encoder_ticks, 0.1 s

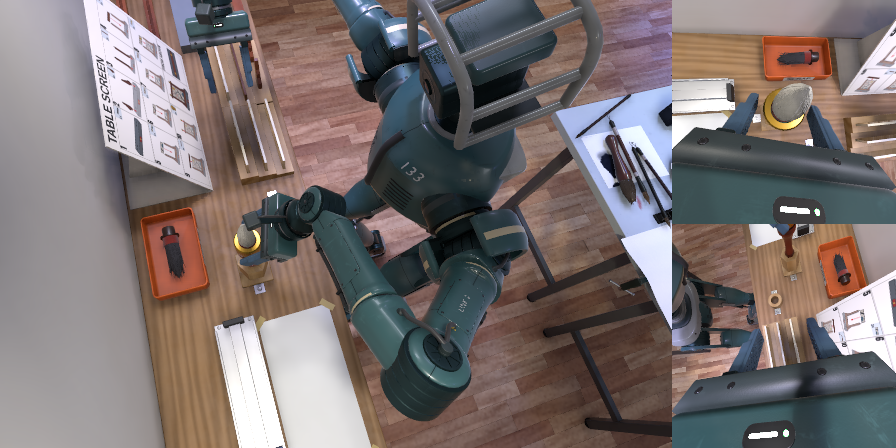R joints 125 72 -100 108 -43 84 -48, 380 -233 276, 0 61 -79, 100 -1 -1, 61. L joints 131 31 -116 131 -106 61 91, 422 60 181, 60 -17 -78, -26 -96 0, 68. Torso joints 304. Base. Camera 423 352 986, -20 -32 -92, -95 30 10
3468,2872,906,3278,1556,3003,1496,61,3542,2397,727,3539,841,2737,3083,68,304,0,0,2048

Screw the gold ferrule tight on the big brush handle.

3468,2872,906,3279,1556,3002,1496,61,3550,2251,745,3462,931,2900,3362,68,304,0,0,2048
